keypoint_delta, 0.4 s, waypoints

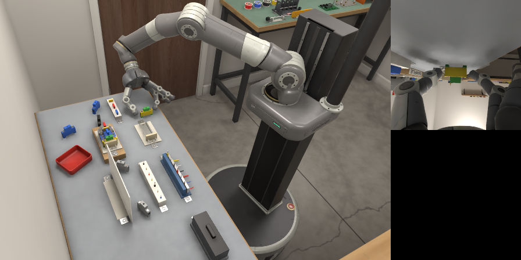R -141 902 1040, 37 61 -70, 88 0 47, 63, tips 0 -44 176, 30 123 158, 0 42 178, -30 124 158. Camera 1831, 6 70 71, 100 -9 0

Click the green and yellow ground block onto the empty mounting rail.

R505459490494526521486525517t500501500i500501499m500499500r500501498
